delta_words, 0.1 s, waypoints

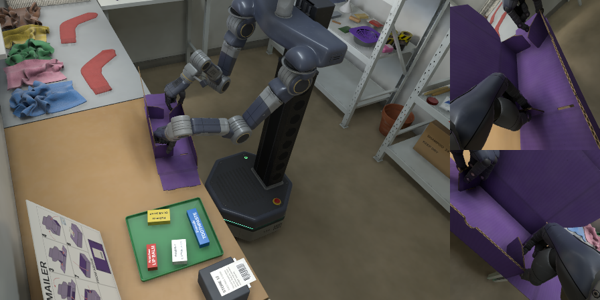R -121 1023 1220, -4 100 -2, -89 -4 -46, 14, tips 3 22 124, 16 60 124, 7 44 68, -9 40 61, -21 39 56. L -125 1042 996, -6 100 -4, 53 0 -85, 0, tips 9 -32 124, 19 -41 122, 6 -45 63, -10 -43 56, -22 -42 51. Base. Camera 1087, 7 72 69, 100 -10 0

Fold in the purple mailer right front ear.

R left 5 down 3 near 8 tipright 1 close 10t519512500i499503501m500500504r499500505l500500503 L right 1 down 18 away 3 tipaway 1 cw 1 tipright 2t510465486i505524484m500500500r500500500l501501501 B500500500
